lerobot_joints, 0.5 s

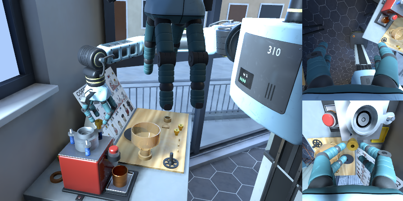R joints 79 47 -84 90 -100 93 -114, 511 -253 229, -4 -10 -99, 92 -40 0, 30, tips 18 -23 131, 19 23 131, -19 23 131, -19 -23 131. L joints 142 43 -109 107 -50 97 -30, 383 152 506, 0 0 -100, 0 -100 0, 112, tips 19 66 131, 19 -66 131, -19 -66 131, -19 66 131. Torso joints 784. Base. Camera 460 435 605, -17 -89 -42, -98 17 3
{"right_j1.pos": 78.6, "right_j2.pos": 46.9, "right_j3.pos": -83.7, "right_j4.pos": 89.8, "right_j5.pos": -100.3, "right_j6.pos": 93.3, "right_j7.pos": -113.8, "right_grip.pos": 27, "right_thumb_x.pos": 18.4, "right_thumb_y.pos": -23.1, "right_thumb_z.pos": 131.3, "right_index_x.pos": 18.6, "right_index_y.pos": 23.2, "right_index_z.pos": 131.0, "right_middle_x.pos": -18.6, "right_middle_y.pos": 23.1, "right_middle_z.pos": 131.0, "right_ring_x.pos": -18.6, "right_ring_y.pos": -23.4, "right_ring_z.pos": 130.8, "left_j1.pos": 142.1, "left_j2.pos": 42.6, "left_j3.pos": -108.7, "left_j4.pos": 106.7, "left_j5.pos": -49.5, "left_j6.pos": 97.3, "left_j7.pos": -29.6, "left_grip.pos": 100, "left_thumb_x.pos": 18.6, "left_thumb_y.pos": 66.1, "left_thumb_z.pos": 131.0, "left_index_x.pos": 18.6, "left_index_y.pos": -66.1, "left_index_z.pos": 131.1, "left_middle_x.pos": -18.6, "left_middle_y.pos": -66.1, "left_middle_z.pos": 131.1, "left_ring_x.pos": -18.6, "left_ring_y.pos": 66.1, "left_ring_z.pos": 131.0, "t1.pos": 784.2, "forward.pos": 0.0, "left.pos": 0.0, "turn_left.pos": 0.0}

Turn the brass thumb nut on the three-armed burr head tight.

{"right_j1.pos": 79.5, "right_j2.pos": 47.8, "right_j3.pos": -85.7, "right_j4.pos": 91.0, "right_j5.pos": -102.9, "right_j6.pos": 88.1, "right_j7.pos": -164.8, "right_grip.pos": 21, "right_thumb_x.pos": 18.4, "right_thumb_y.pos": -18.2, "right_thumb_z.pos": 131.4, "right_index_x.pos": 18.6, "right_index_y.pos": 21.7, "right_index_z.pos": 131.1, "right_middle_x.pos": -18.6, "right_middle_y.pos": 15.1, "right_middle_z.pos": 131.0, "right_ring_x.pos": -18.6, "right_ring_y.pos": -15.9, "right_ring_z.pos": 130.8, "left_j1.pos": 142.0, "left_j2.pos": 42.6, "left_j3.pos": -108.8, "left_j4.pos": 106.6, "left_j5.pos": -49.5, "left_j6.pos": 97.3, "left_j7.pos": -29.6, "left_grip.pos": 100, "left_thumb_x.pos": 18.6, "left_thumb_y.pos": 66.1, "left_thumb_z.pos": 131.0, "left_index_x.pos": 18.6, "left_index_y.pos": -66.1, "left_index_z.pos": 131.1, "left_middle_x.pos": -18.6, "left_middle_y.pos": -66.1, "left_middle_z.pos": 131.1, "left_ring_x.pos": -18.6, "left_ring_y.pos": 66.1, "left_ring_z.pos": 131.0, "t1.pos": 784.2, "forward.pos": -0.1, "left.pos": 0.0, "turn_left.pos": 0.0}
